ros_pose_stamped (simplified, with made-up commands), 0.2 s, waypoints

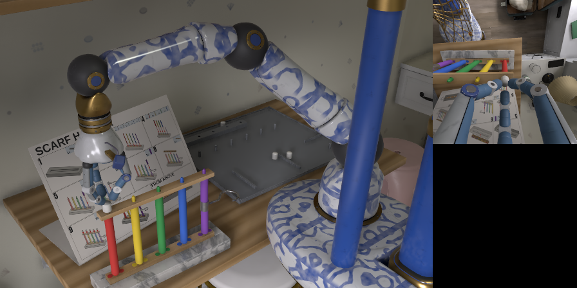R 257 521 257, -3 1 -100, 51 86 -1, 14, tips 0 -14 147, 13 7 147, -14 8 147. Base. Camera -531 822 834, 70 -51 -49, -59 -81 0
pose: {position: {x: 0.2565, y: 0.5214, z: 0.2567}, orientation: {x: -0.263, y: -0.965, z: 0.000, w: 0.016}}
gripper: {position: 0.0140}
thumb: {thumb_x: 0.0000, thumb_y: -0.0141, thumb_z: 0.1468}
index: {index_x: 0.0134, index_y: 0.0073, index_z: 0.1468}
middle: {middle_x: -0.0135, middle_y: 0.0078, middle_z: 0.1469}
base: {forward: 0.0000, left: 0.0000, turn_left: 0.000}

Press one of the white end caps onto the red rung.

pose: {position: {x: 0.2569, y: 0.5216, z: 0.2576}, orientation: {x: -0.263, y: -0.965, z: 0.001, w: 0.016}}
gripper: {position: 0.0044}
thumb: {thumb_x: 0.0000, thumb_y: -0.0091, thumb_z: 0.1469}
index: {index_x: 0.0083, index_y: 0.0053, index_z: 0.1468}
middle: {middle_x: -0.0085, middle_y: 0.0048, middle_z: 0.1469}
base: {forward: 0.0000, left: 0.0001, turn_left: 0.000}
